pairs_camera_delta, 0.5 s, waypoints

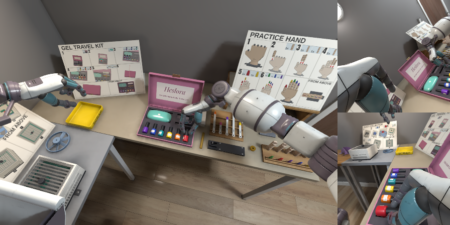R 93 91 804, -18 94 30, -96 -24 17, 2, tips 21 43 153, 24 75 155, 9 56 78. L -358 -55 628, 31 29 90, -67 75 -1, 19, tips 21 -30 153, 23 -85 155, 8 -54 93. Base. Head 13 54. Camera 743, 0 -58 -81

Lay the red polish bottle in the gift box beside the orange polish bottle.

R: position x=+0 y=+0 z=+0 grip=+7 thumb thumb_x=+0 thumb_y=-6 thumb_z=+0 index index_x=+0 index_y=+3 index_z=+0 middle middle_x=+0 middle_y=+0 middle_z=+0 | L: position x=+0 y=+0 z=+0 grip=-1 thumb thumb_x=+0 thumb_y=+0 thumb_z=+0 index index_x=+0 index_y=+1 index_z=+0 middle middle_x=+0 middle_y=-1 middle_z=+0 | base forward=+0 left=+0 turn_left=+0.0
